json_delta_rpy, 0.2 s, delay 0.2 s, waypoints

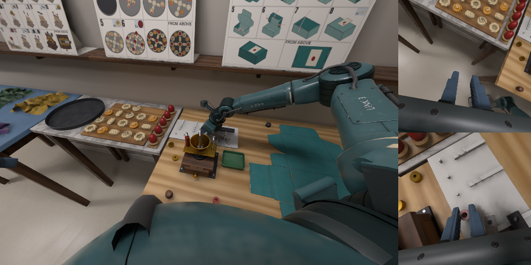R 541 -199 55, 37 34 -86, 67 -74 -1, 16. L 394 326 279, 47 -15 -87, -30 -95 1, 23. Base. Head -20 46. Camera 105 -27 530, 66 -24 -72, -34 -94 0

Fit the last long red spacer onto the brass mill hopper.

{"right": {"position": {"x": 0.0, "y": 0.0, "z": 15.0}, "rotation": {"roll": -0.1, "pitch": 0.1, "yaw": 0.7}, "grip": 0.00}, "left": {"position": {"x": -0.6, "y": 1.0, "z": -0.2}}, "base": {"forward": 0.2, "left": -0.8, "turn_left": 0.0}, "head": {"pan": 1.0, "tilt": 0.0}}
